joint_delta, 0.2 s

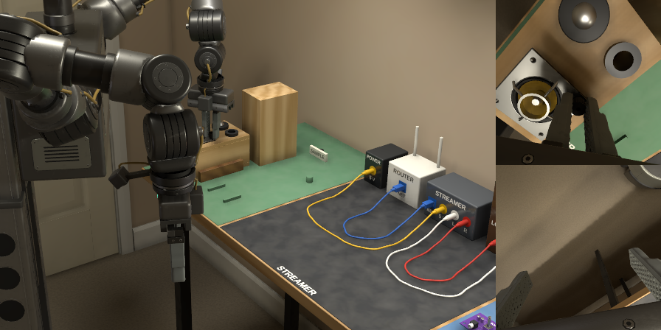R joints 19 129 -28 112 -70 32 101, 259 -627 1072, 0 0 -100, 0 100 0, 110. L joints 120 24 -127 135 -55 4 73, 387 197 913, 0 0 -100, 86 -50 0, 15. Torso joints 685. Camera 227 -1757 1782, 12 89 -44, 99 -13 0

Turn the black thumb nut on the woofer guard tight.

R500499500501500499501500 L493507507499493501183485 T501
